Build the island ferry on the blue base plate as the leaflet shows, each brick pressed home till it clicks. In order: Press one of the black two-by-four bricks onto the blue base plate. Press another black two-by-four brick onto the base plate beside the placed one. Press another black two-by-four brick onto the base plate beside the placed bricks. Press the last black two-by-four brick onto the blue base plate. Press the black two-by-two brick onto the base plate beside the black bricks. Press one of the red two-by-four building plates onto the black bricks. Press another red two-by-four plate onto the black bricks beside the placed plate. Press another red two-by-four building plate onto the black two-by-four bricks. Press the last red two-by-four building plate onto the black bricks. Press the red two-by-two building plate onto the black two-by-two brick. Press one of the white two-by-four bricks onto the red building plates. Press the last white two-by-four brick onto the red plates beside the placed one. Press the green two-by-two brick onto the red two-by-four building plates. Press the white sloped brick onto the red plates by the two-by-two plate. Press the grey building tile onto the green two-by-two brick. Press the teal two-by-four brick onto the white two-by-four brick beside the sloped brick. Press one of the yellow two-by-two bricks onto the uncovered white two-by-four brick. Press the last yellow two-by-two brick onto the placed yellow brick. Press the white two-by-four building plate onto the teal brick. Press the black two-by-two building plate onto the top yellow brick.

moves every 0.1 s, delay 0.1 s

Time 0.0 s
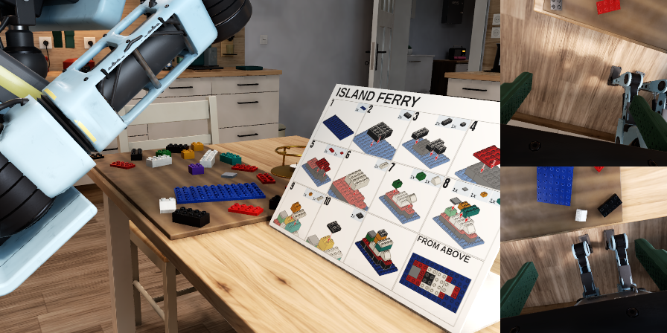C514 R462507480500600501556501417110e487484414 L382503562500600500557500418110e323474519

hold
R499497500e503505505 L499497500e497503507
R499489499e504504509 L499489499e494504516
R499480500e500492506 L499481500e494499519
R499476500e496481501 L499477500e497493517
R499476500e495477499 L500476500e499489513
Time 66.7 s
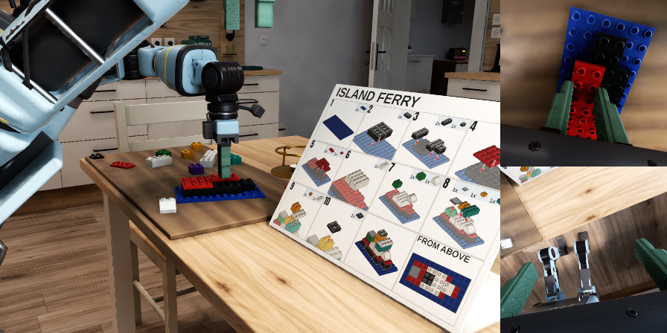C514 R500494415500600501536500407110e493476347 L485573513501600500523500403025e423509560

L499515501
L498519501
L498517501
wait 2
L499510501
L499504500500500502513
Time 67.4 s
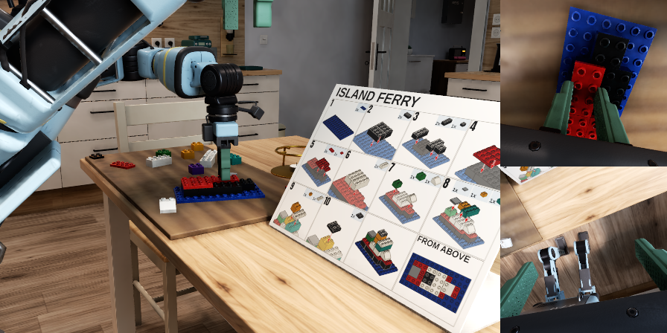C514 R500494414501600501536500407110e493476347 L485574513502600500523500403025e424510560

L499502500
hold
hold
L499499501
L495491505500499500500
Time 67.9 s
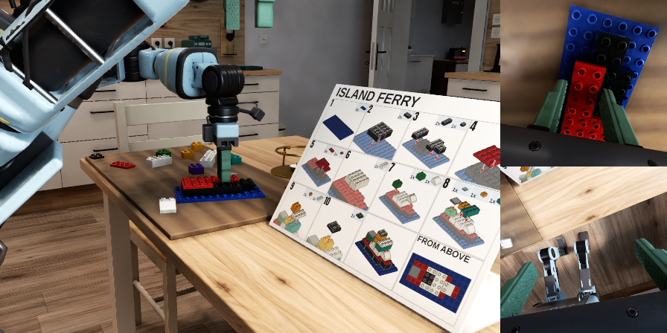C514 R500494415500600501536500407110e493476347 L485574513500600500523500403038e424510560

L487483510500497500534e483490508
L474484520500493500500e470492515
L462490530500490500500e454498522
L455494536500487500500
L452497538500485500500
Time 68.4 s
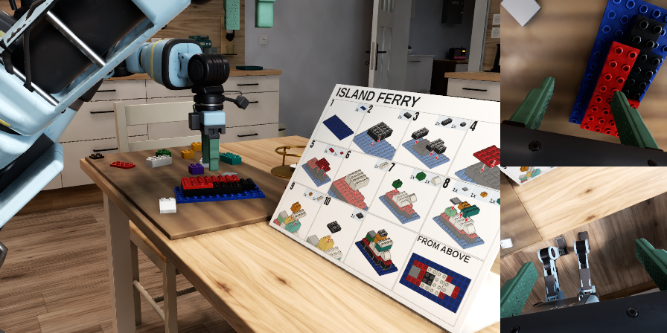C514 R500494415500600501536501407110e493476347 L472568523500600500534500406072e405508568

L452498538500484500500
L452499538500484501500
L451500538500484501500
L451500538500484501500
L451501539500484501500
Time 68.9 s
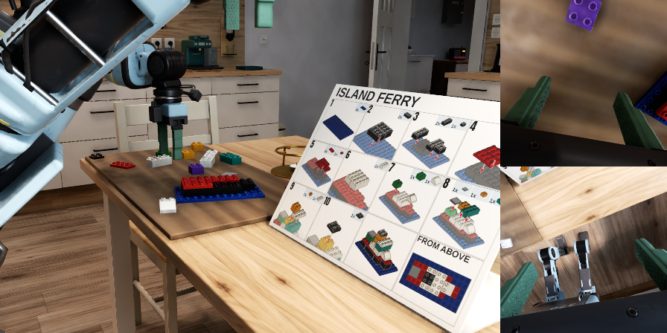C514 R500494415500600501536501407110e493476347 L445567543501600500560500420072e370517572

L452502539500484500500
L453502538500484500500
L453503537500485501500
L458505533501486501500
L466508527501488501500
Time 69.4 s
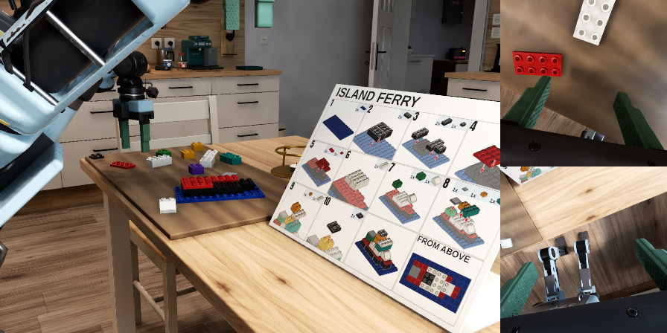C514 R500494415500600501536501407110e493476347 L419568562501600499581499441072e341527562

L479511518500492501500e480510488
L490512509500495501500
L497508504
hold
L500500500
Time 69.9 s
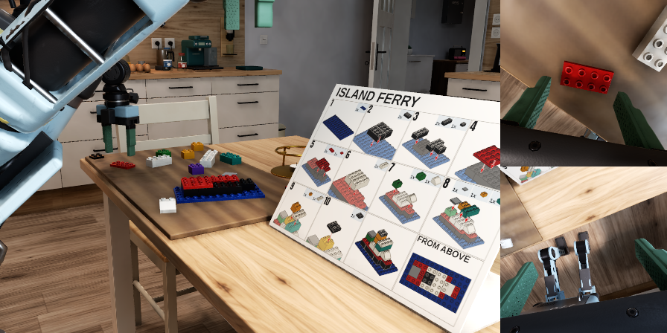C514 R500494415500600501536500407110e493476347 L411573569500600500587500450072e335529559

hold
L500502500
L502511500
L504519500500499499500
L504516501
L502508501
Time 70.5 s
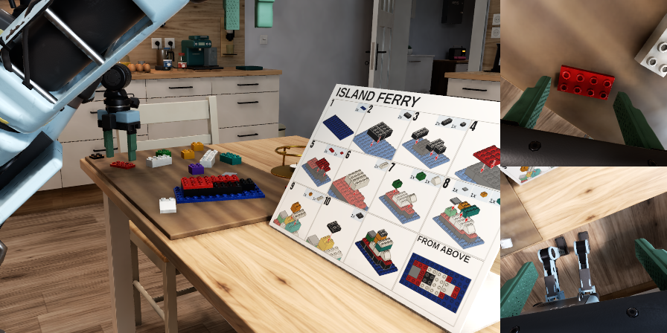C514 R500494415500600501536500407110e493476347 L412578569500600500587500451072e335529559

L500503500
hold
hold
hold
L500500500500500500473
hold
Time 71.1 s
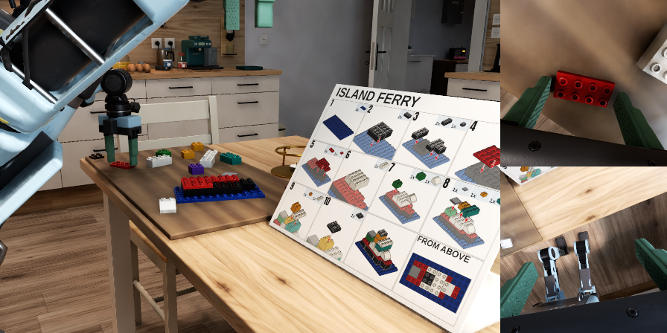C514 R500494415500600501536500407110e493476347 L412579569501600500587500451072e335529559

hold
hold
hold
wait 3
L508494492500499500500
L518487484500498500500
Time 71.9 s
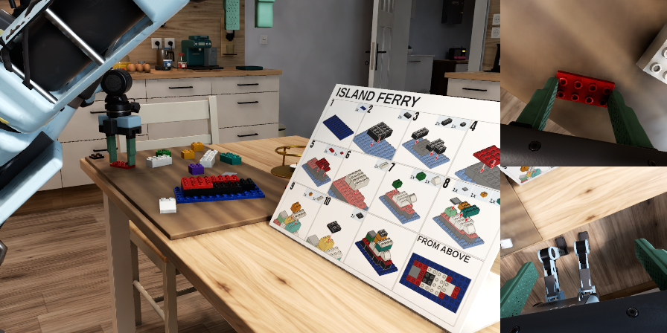C514 R500494415500600501536500407110e493476347 L412579569501600500587499451057e336529559

L531486473500494500500
L540488465500491500500
L545490460500488501500
L547491457500486500500
L548491456500486500500
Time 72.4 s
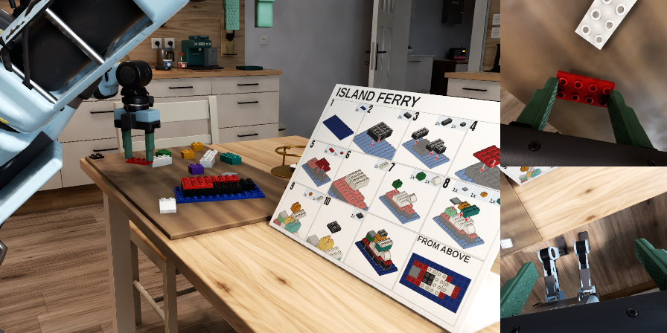C514 R500494415500600501536500407110e493476347 L432573552500600501594500465057e360520570

Re499500500 L548491457499486500500e568480507
L549491457499485499500e569478500
L549491457500485499500
L549492456500485499500
L549493456500485500500
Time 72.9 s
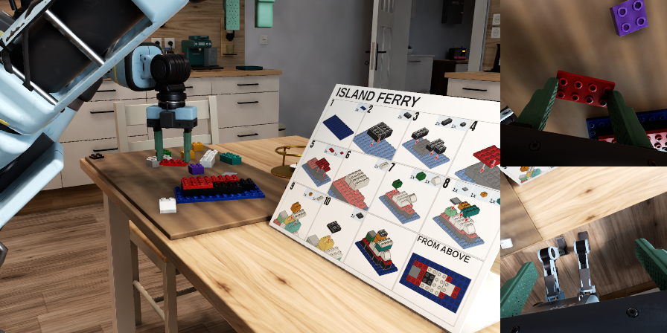C514 R500494415500600501536500407110e492476347 L459568529500600501600500491057e398510571

L548494457500485500500e563487476
L548494458500485499500e557486472
L542497463500487499500
L534501470499490499500
L523507481499493499500
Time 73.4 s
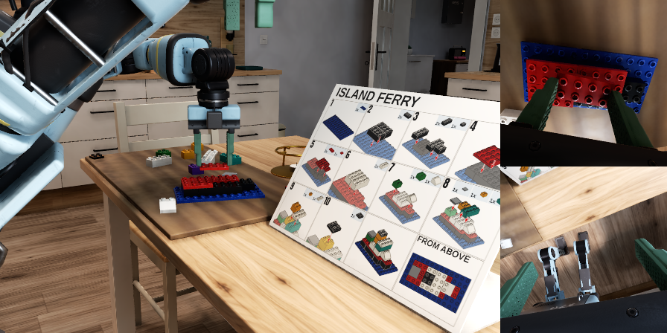C514 R500494415500600501536500407110e492476347 L484566508499600501599500517057e427505557

L513510490500495499500
L505508496500497500500
hold
hold
hold
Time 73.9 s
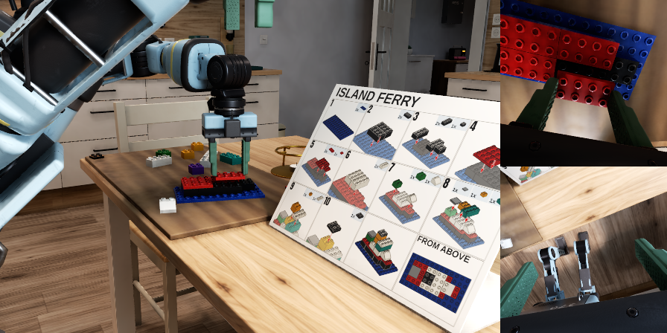C514 R500494415500600501536500407110e492476347 L489569504500600500597500523057e431507555

hold
L498505503
L497509505500499500500
L497509504
L498507502
hold
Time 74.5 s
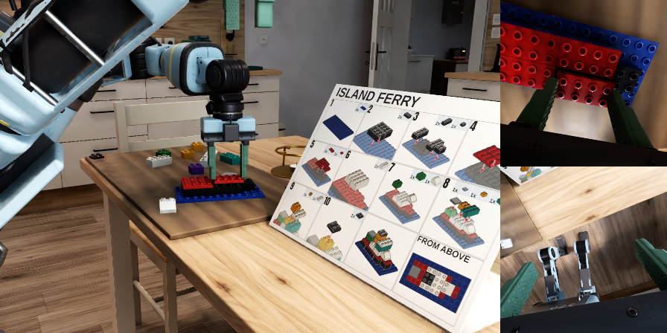C514 R500494415500600501536500407110e492476347 L488572505500600500597500524057e430508556

hold
L500501500500500500500
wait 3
L499501499
L497501500
L496502502
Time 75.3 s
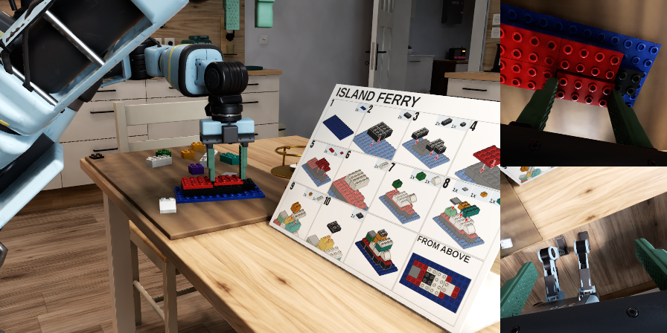C514 R500494415500600501536500407110e492476347 L487572505501600501597499524057e429508556

L498504502
L499505501
L500503500
L500500500500500501510
L500500500500500501509
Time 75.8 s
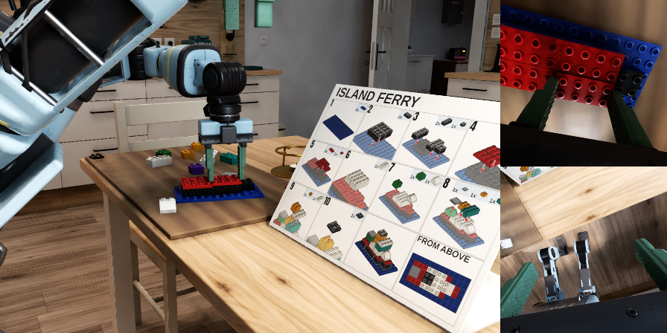C514 R500494415500600501536500407110e492476347 L487572505500600500597500524057e429509557

hold
hold
L500499500
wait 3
L500497500
L500494500500500500474
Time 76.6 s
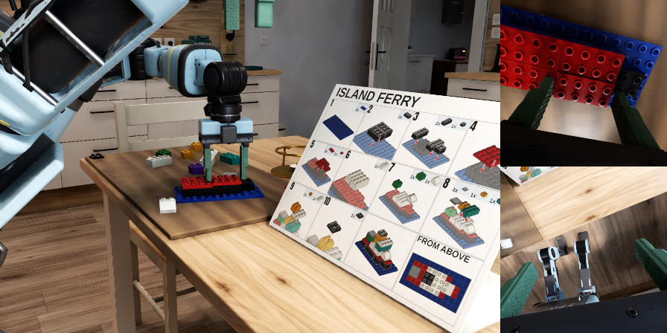C514 R500494415500600501536500407110e492476347 L487572505500600500597500524066e429509557

Le499493499
hold
hold
L500501500
L500507500
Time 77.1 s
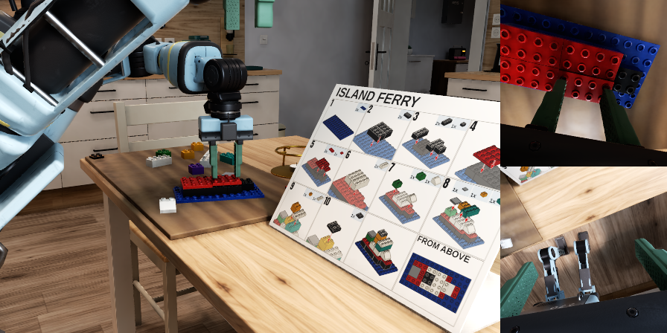C514 R500494415500600501536500407110e492476347 L487571505500600500597500524040e429507556

L500513500
L499515501
L499519501500500500500
L498519501
hold
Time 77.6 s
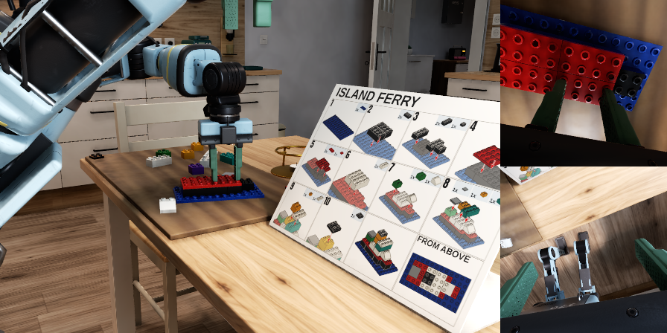C514 R500494414501600501536500407110e492476347 L487573505501600500597499524040e429508557

hold
L499510501
L500503501
L504497501500503500500
L511492503500507500507
L521490506500514500500
L530492509500521500500
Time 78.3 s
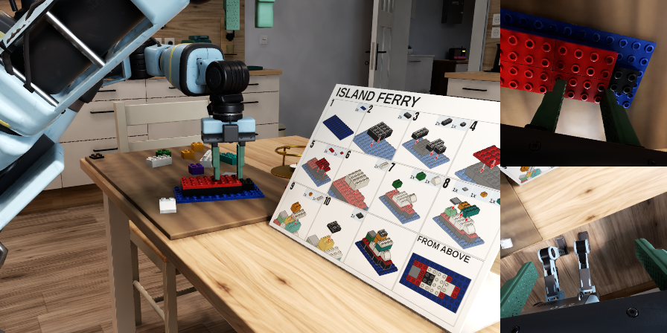C514 R500494415500600501536500407110e492476347 L490571506500600500599500517046e431508555

L535495511500528500500e516500486
L537496511500532500500
L538496511500534499500
L538498512500535499500
L539499512500535499500
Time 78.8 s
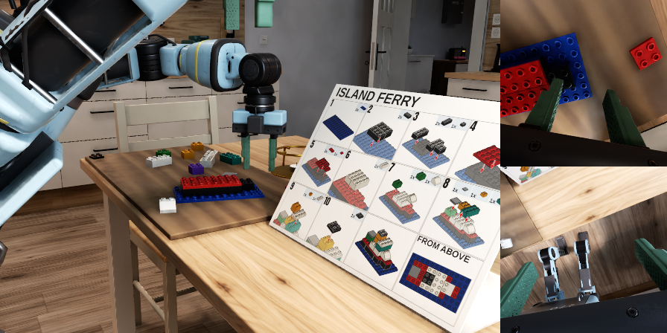C514 R500494415500600501536500407110e492476347 L509568513500600500593500463046e441510547

L537501511501534499500
L532504509501530499500e520506476
L525508508500525499500e516506480
L514511505500518500500e508506488
L506511502500512499500
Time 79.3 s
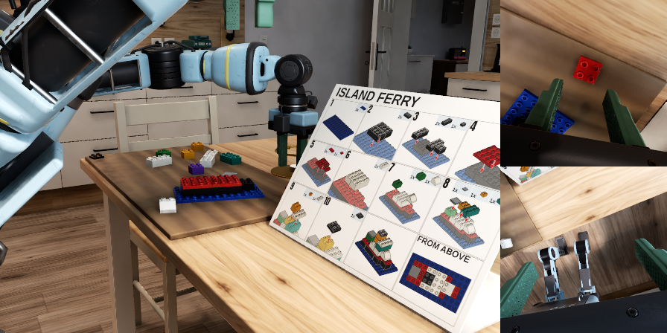C514 R500494415500600501536500407110e492476347 L525570518500600500560500420046e450514536

L502507500501506499500
hold
L500500500500500500500
hold
L499502500
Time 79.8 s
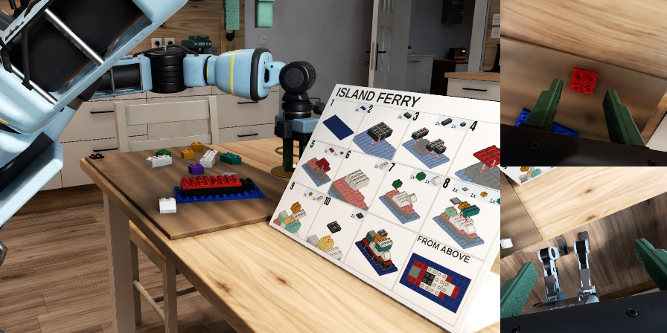C514 R500494415500600501536500407110e492476347 L526572518501600500554500416046e450515536

L499512499
L499522498500499500500
L499521499
L499514500
L500506500
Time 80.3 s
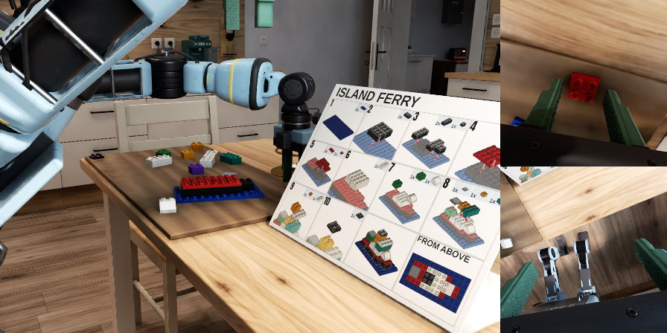C514 R500494415500600501536500407110e492476347 L525580518500600500555500416046e450519537

hold
hold
L501501500500500501500
L501502501500500501473
hold
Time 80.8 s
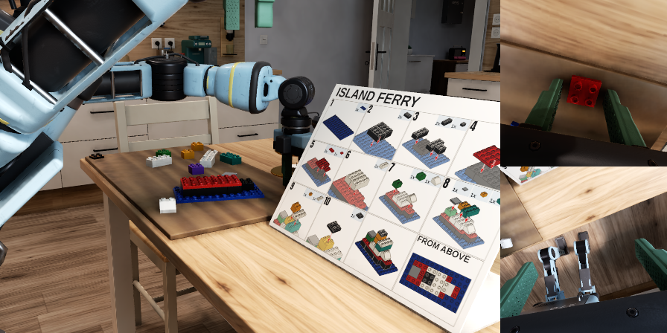C514 R500494415500600501536500407110e492476347 L526581518500600500555500416045e451520536

hold
L500500500
L499498500
L492489498500502500500
L482480496500505500500
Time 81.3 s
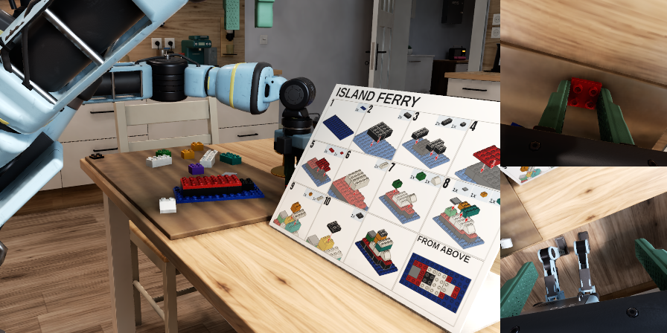C514 R500494415500600501536500407110e492476347 L525581518500600500554500416031e450519537

L467474493500510500500e480481526
L455473491500514500500e473478531
L452477491500516500500
L457484491499517501500
L470497493499514501500
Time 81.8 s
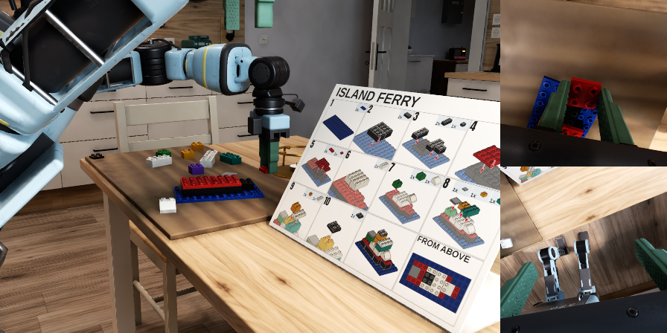C514 R500494415500600501536500407110e492476347 L505568513501600501534500406031e436510552

L484509497500509501500
L494510499
L498505500500501501500
hold
L500500500
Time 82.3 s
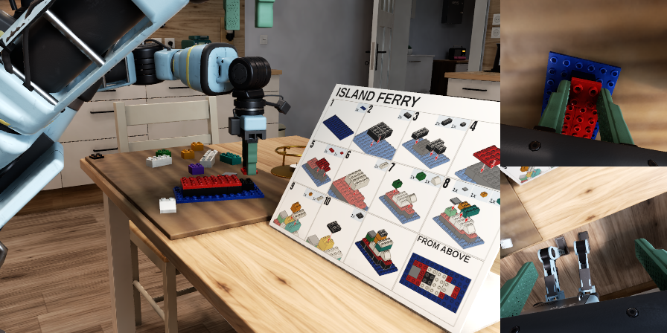C514 R500494415500600501536500407110e492476347 L499570512500600500524500403031e434512554

L500500500
L498505500
L496509500
L496510500
L498507500500500499500
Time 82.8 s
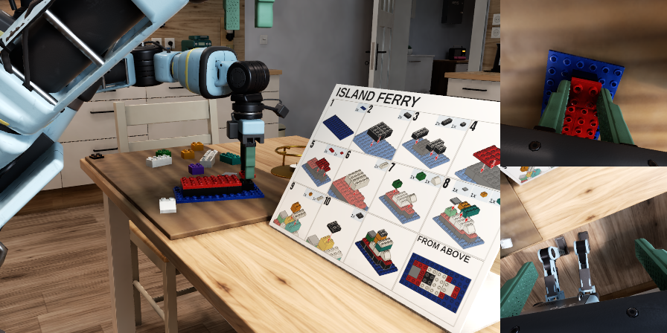C514 R500494415500600501536500407110e492476347 L498573512500600500523500403031e433513554

L499504500
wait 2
L500501501
L500502501
L498502500
L497503500
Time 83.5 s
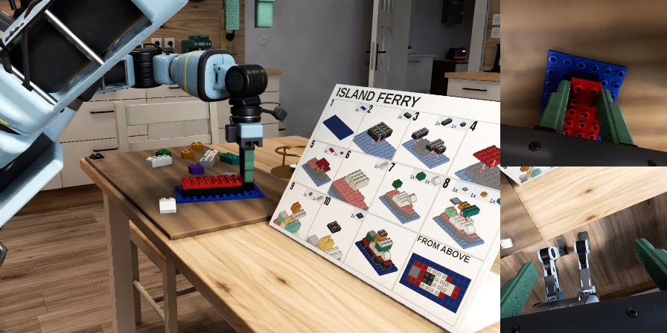C514 R500494415500600501536500407110e492476347 L497574512501600500524500403031e433514555

L498506500
L499509501
L499513501
L498515502e499503501
hold
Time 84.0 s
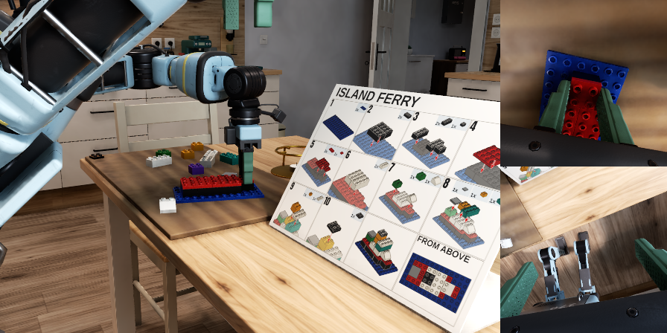C514 R500494414501600501536500407110e492476347 L497575512501600499523499403031e432514555

L498515502
hold
hold
L498517502500500502500
L498519502
hold
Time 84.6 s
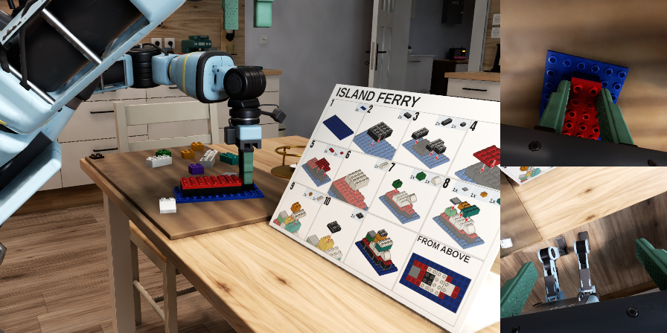C514 R499494414501600501536501407110e492476347 L497575512501600499523499403031e432514555

L498519502
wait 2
L498512501
L499505501501500502513
L499504501
hold
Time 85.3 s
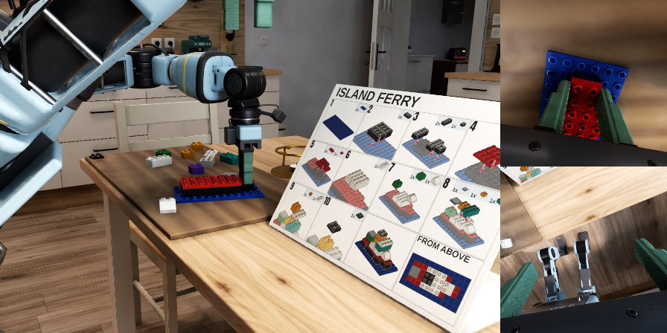C514 R500494415500600501536500407110e492476347 L497576512500600500523500403042e433514555

hold
L500497499
L500491500
L499483502499501500534
L495477512500502500500
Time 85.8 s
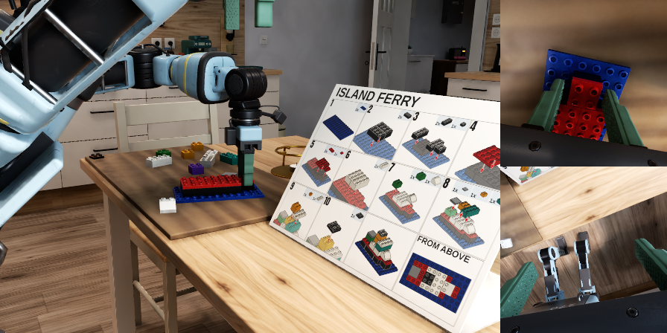C514 R500494415500600501536500407110e492476347 L497574512500600500523500403044e432513555

L489477525500503500500
L483484540500505500500e470493520
L479493551500506500500e464499523
L476498556500507500500e460502523
L476501556500507500500e460505520
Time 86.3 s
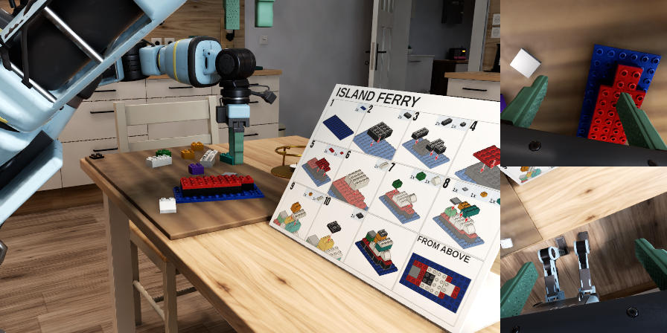C514 R500494415500600501536500407110e493476347 L489566531500600500515500401078e416511565

L476501557500507500500e461505517
L476503557500507500500e463506514
L476504556501507500500e465505511
L477505554501506500500
L480506548501506500500
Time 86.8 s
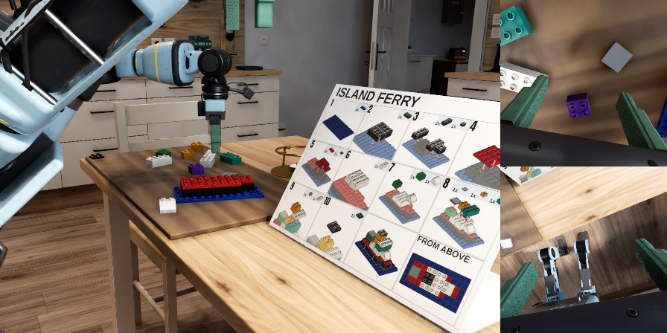C514 R500494415500600501536500407110e492476347 L475567561500600500502500400078e396514571

L484509539500505500500
L490512524500503500500
L495514512501502500500
L499509504
L500503501
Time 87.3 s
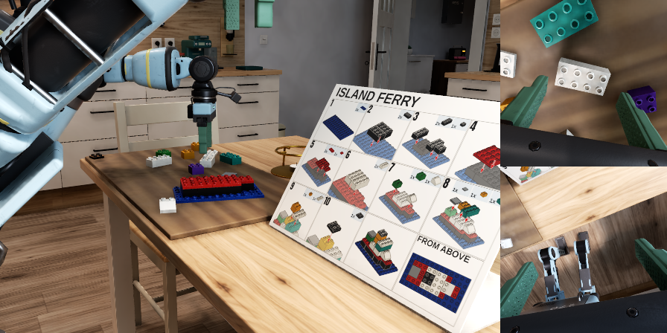C514 R500494415500600501536500407110e492476347 L468573576500600500495500400078e391517572

hold
hold
L502505499500501500500
L504511499
L503515500499501500500
L501515500
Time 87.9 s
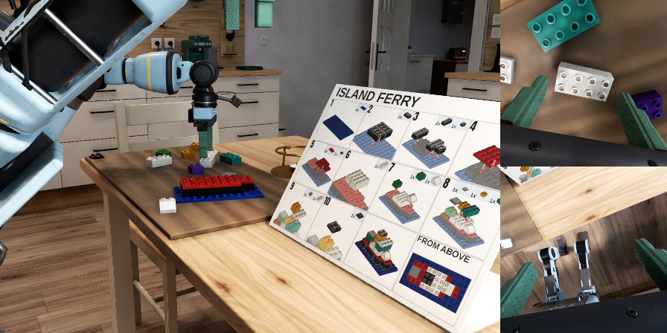C514 R500494415500600501536500407110e492476347 L469576575500600500494500400078e392518572

L500510500
hold
hold
hold
L500500500500500500473
hold
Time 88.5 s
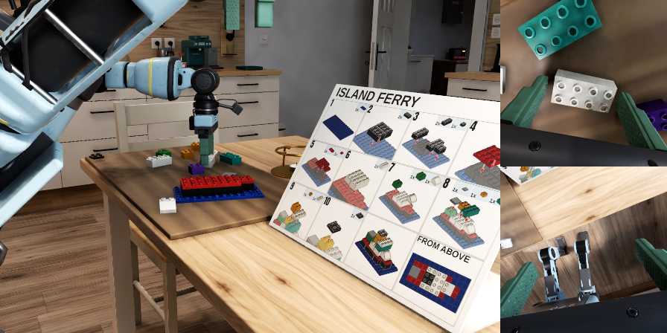C514 R500494415500600501536500407110e492476347 L469579575500600499493499400077e392519572

hold
hold
L500493498
L500480495500499500500e499491500
L502472482501498500500
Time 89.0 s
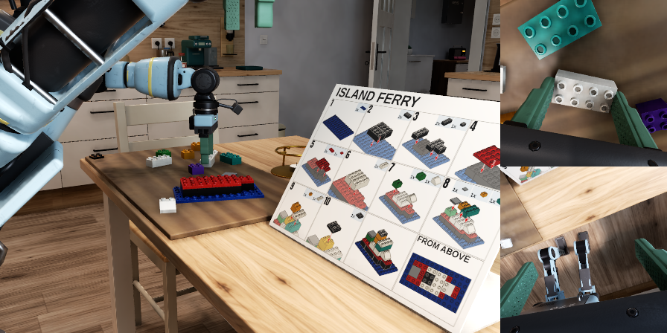C514 R500494415500600501536500407110e492476347 L469577575500600499494499400062e392518572

L504473462500496500500
L505479445500494501500
L505486437500492501500e519491496
L506490434500492500500e523491494
L506493433500492500500e528490491
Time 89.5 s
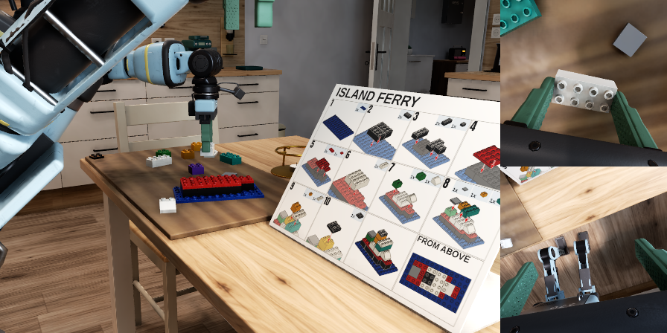C514 R500494415500600501536500407110e492476347 L472566550500600501504501400062e399513571

L506495433499492500500e532491489
L506497432499492500500e537490485
L506499438500492500500
L505502448500493500500
L503506461499495500500
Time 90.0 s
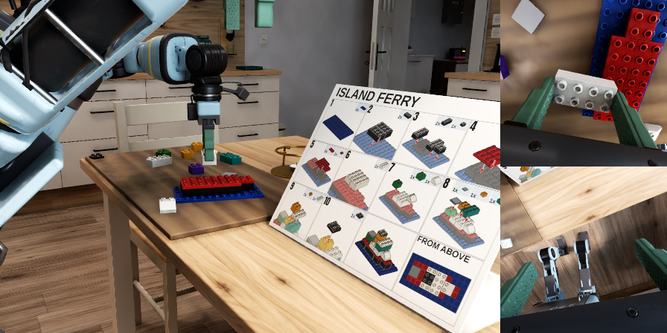C514 R500494415500600501536500407110e492476347 L476564516500600501519501402062e418508563

L502511477499496500500
L501511490
hold
L500502500
hold
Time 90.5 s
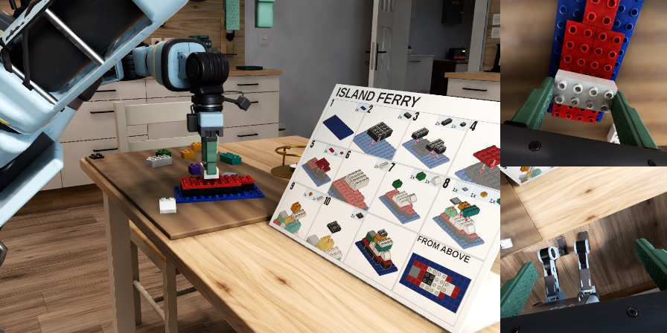C514 R500494415500600501536500407110e492476347 L477568507500600500523500403062e422510561

hold
L502502501
L503505502
L502507501500499501500
L500506500
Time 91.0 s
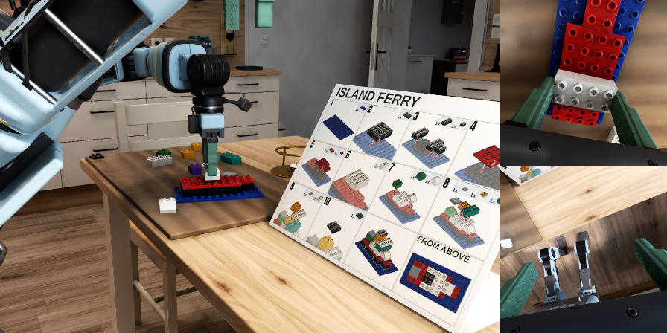C514 R500494415500600501536500407110e492476347 L478569507500600500523500403062e423511561

L500503500500500500500
hold
hold
L498502500
L496502500
L497507500
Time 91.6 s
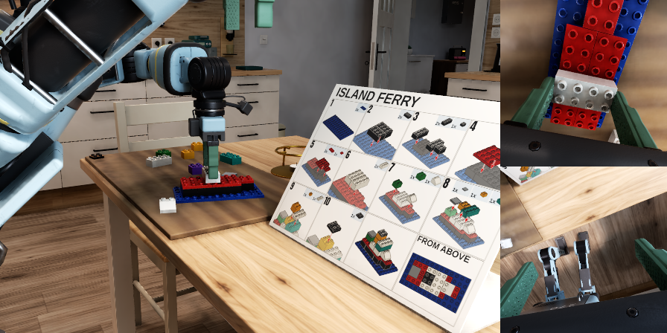C514 R500494415500600501536500407110e492476347 L478570507500600500524500403062e422511562

L499511501e500500500
L499515501e501504500
L498519502e500506501
L498518502e500507501
Le500507501
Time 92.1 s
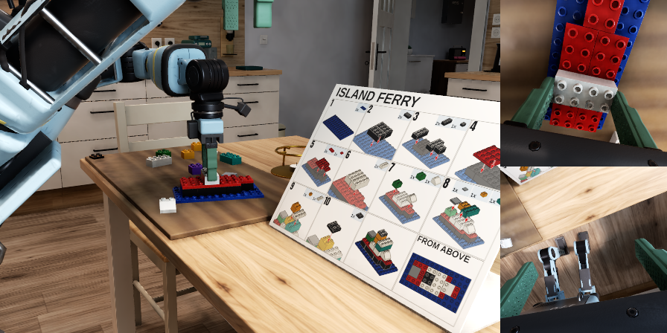C514 R500494414501600501536501407110e492476347 L477571507501600500524500403063e422511562

hold
hold
L499510501
L499503500500500502514
L499501500
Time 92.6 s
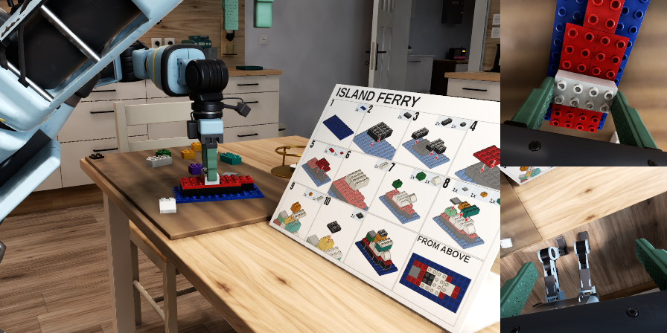C514 R500494415500600501536500407110e492476347 L477571507501600500524500403062e422511562

hold
hold
L500498500
L501491500
L499483502500501500500
